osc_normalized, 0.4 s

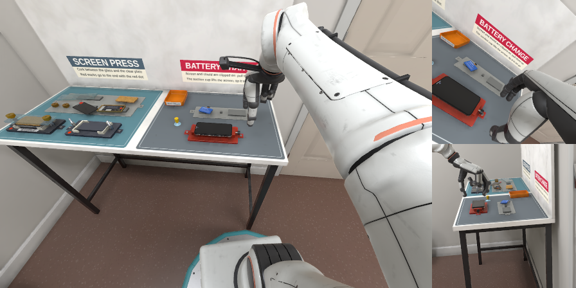R 494 -32 125, 1 0 -100, 98 -21 1, 79, tips 22 17 177, 33 117 178, 9 117 178, -14 57 94, -30 55 85. Camera 21 146 457, 70 -9 -71, -12 -99 0

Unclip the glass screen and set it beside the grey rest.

[0.027, 0.094, -0.055, 0.000, 0.000, 0.000, -0.19, -0.001, -0.006, 0.000, 0.000, 0.000, 0.000, 0.000, 0.007, 0.000, 0.000, 0.000, 0.000, 0.000, 0.000, 0.000]
